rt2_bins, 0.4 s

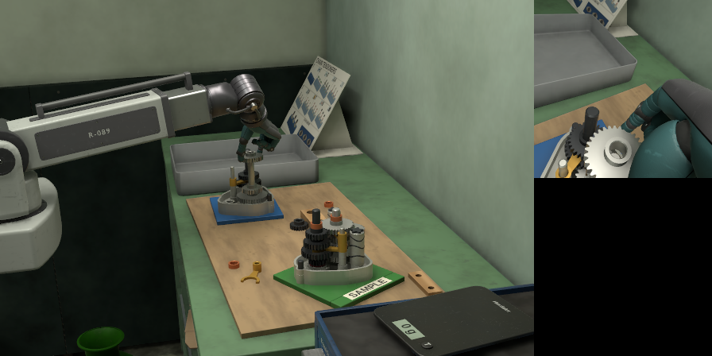R 617 233 170, -26 28 -92, 80 59 -5, 29, tips 16 12 122, 15 79 123, 7 32 70, -8 29 64, -17 31 56. Base. Camera 305 -1556 695, 18 93 -31, 98 -20 -4

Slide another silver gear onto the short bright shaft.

0 128 128 108 128 128 128 218 128 128 128 128 128 128 128 128 128 128 128 128 128 128 128 128 128 128
